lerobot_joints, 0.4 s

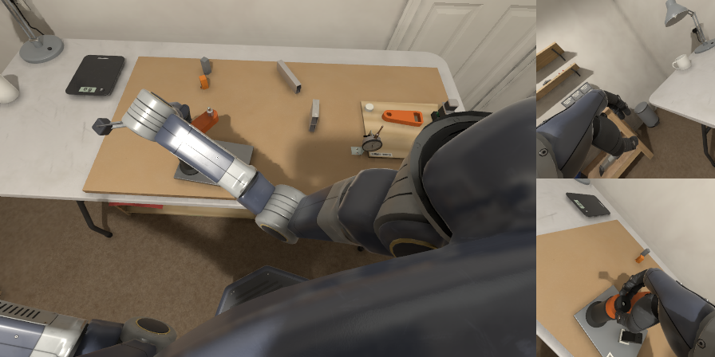R joints -30 35 -4 78 -24 -87 44, 554 5 163, 0 1 -100, 96 -26 0, 26, tips 15 27 124, 24 68 125, 6 69 125, -10 41 58, -22 41 53. L joints -3 11 46 111 5 -53 -13, 471 486 231, 42 29 -86, -70 -50 -51, 40, tips 15 -19 125, 24 -74 125, 6 -74 126, -10 -40 66, -21 -39 59. Torso joints 620. Base. Head -27 63. Camera 89 -27 708, 40 -21 -89, -46 -89 0
{"right_j1.pos": -29.7, "right_j2.pos": 35.4, "right_j3.pos": -4.0, "right_j4.pos": 78.4, "right_j5.pos": -24.2, "right_j6.pos": -87.4, "right_j7.pos": 44.4, "right_grip.pos": 27, "right_thumb_x.pos": 15.0, "right_thumb_y.pos": 26.6, "right_thumb_z.pos": 123.9, "right_index_x.pos": 23.7, "right_index_y.pos": 67.5, "right_index_z.pos": 125.1, "right_middle_x.pos": 5.9, "right_middle_y.pos": 68.5, "right_middle_z.pos": 124.7, "right_ring_x.pos": -9.8, "right_ring_y.pos": 40.8, "right_ring_z.pos": 57.7, "right_little_x.pos": -21.5, "right_little_y.pos": 40.6, "right_little_z.pos": 52.5, "left_j1.pos": -2.6, "left_j2.pos": 11.2, "left_j3.pos": 45.7, "left_j4.pos": 111.4, "left_j5.pos": 4.8, "left_j6.pos": -52.6, "left_j7.pos": -13.1, "left_grip.pos": 42, "left_thumb_x.pos": 15.2, "left_thumb_y.pos": -18.9, "left_thumb_z.pos": 124.8, "left_index_x.pos": 23.7, "left_index_y.pos": -73.9, "left_index_z.pos": 125.0, "left_middle_x.pos": 6.3, "left_middle_y.pos": -74.2, "left_middle_z.pos": 125.8, "left_ring_x.pos": -9.9, "left_ring_y.pos": -40.2, "left_ring_z.pos": 66.1, "left_little_x.pos": -21.1, "left_little_y.pos": -39.4, "left_little_z.pos": 59.5, "t1.pos": 620.3, "forward.pos": 0.0, "left.pos": 0.0, "turn_left.pos": 0.0, "pan.pos": -27.2, "tilt.pos": 63.0}

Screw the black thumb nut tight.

{"right_j1.pos": -37.9, "right_j2.pos": 52.4, "right_j3.pos": 2.7, "right_j4.pos": 50.0, "right_j5.pos": -39.6, "right_j6.pos": -106.6, "right_j7.pos": 92.4, "right_grip.pos": 12, "right_thumb_x.pos": 16.6, "right_thumb_y.pos": 43.2, "right_thumb_z.pos": 120.0, "right_index_x.pos": 22.8, "right_index_y.pos": 59.7, "right_index_z.pos": 123.2, "right_middle_x.pos": 5.5, "right_middle_y.pos": 60.6, "right_middle_z.pos": 122.8, "right_ring_x.pos": -9.7, "right_ring_y.pos": 42.1, "right_ring_z.pos": 56.0, "right_little_x.pos": -21.4, "right_little_y.pos": 41.0, "right_little_z.pos": 51.2, "left_j1.pos": -2.6, "left_j2.pos": 11.1, "left_j3.pos": 45.7, "left_j4.pos": 111.5, "left_j5.pos": 4.8, "left_j6.pos": -52.7, "left_j7.pos": -13.0, "left_grip.pos": 42, "left_thumb_x.pos": 15.3, "left_thumb_y.pos": -19.6, "left_thumb_z.pos": 124.8, "left_index_x.pos": 23.7, "left_index_y.pos": -73.9, "left_index_z.pos": 124.9, "left_middle_x.pos": 6.3, "left_middle_y.pos": -74.3, "left_middle_z.pos": 125.8, "left_ring_x.pos": -10.0, "left_ring_y.pos": -40.4, "left_ring_z.pos": 65.7, "left_little_x.pos": -21.6, "left_little_y.pos": -39.3, "left_little_z.pos": 58.9, "t1.pos": 620.2, "forward.pos": 0.0, "left.pos": -0.1, "turn_left.pos": 0.0, "pan.pos": -27.2, "tilt.pos": 63.0}
